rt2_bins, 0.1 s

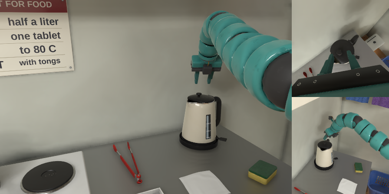R 879 -334 306, 49 -23 -84, -41 -91 0, 42. Camera 100 210 523, 90 -33 -30, -35 -94 -2

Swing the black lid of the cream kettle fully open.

0 129 129 123 128 128 128 158
